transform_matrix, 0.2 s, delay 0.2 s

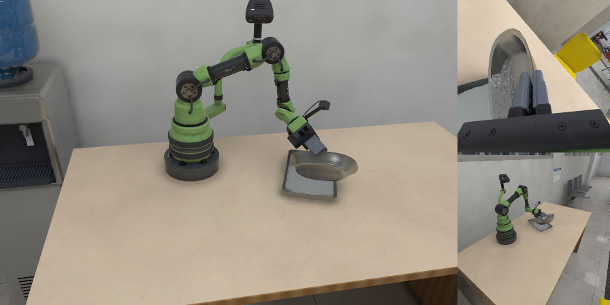R 376 120 134, 86 -42 -27, -10 -67 73, 4. Camera 719 -839 706, -49 71 -51, 82 57 1
matrix: 0.492 -0.099 0.865 0.376 0.607 -0.673 -0.423 0.120 0.624 0.733 -0.271 0.134; gripper: 0.004

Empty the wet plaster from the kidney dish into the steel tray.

matrix: 0.573 -0.352 0.740 0.367 0.030 -0.893 -0.449 0.060 0.819 0.279 -0.501 0.124; gripper: 0.000
